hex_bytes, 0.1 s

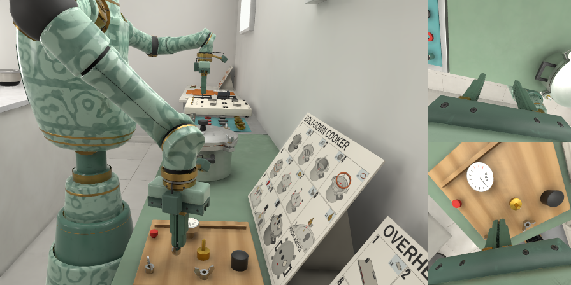R -55 367 590, 1 100 0, 96 -1 -29, 2. L -38 168 1452, 0 100 0, 1 0 -100, 60. Base. Camera 422, 1 27 96, 100 -4 0

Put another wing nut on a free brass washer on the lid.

928790784815810721FFF80080080080080080073E800800800
